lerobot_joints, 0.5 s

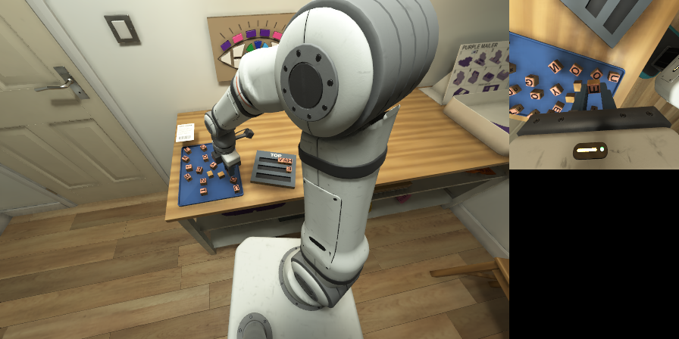R joints -39 13 122 0 44 93, 385 260 87, 0 1 -100, -81 -59 -1, 23. Torso joints 397. Camera -3 152 620, 59 2 -80, 3 -100 0
{"j1.pos": -38.6, "j2.pos": 13.3, "j3.pos": 122.2, "j4.pos": 0.2, "j5.pos": 44.1, "j6.pos": 92.6, "grip.pos": 21, "t1.pos": 397.3}

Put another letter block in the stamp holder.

{"j1.pos": -30.3, "j2.pos": 13.1, "j3.pos": 122.7, "j4.pos": -0.4, "j5.pos": 44.3, "j6.pos": 41.8, "grip.pos": 0, "t1.pos": 397.3}
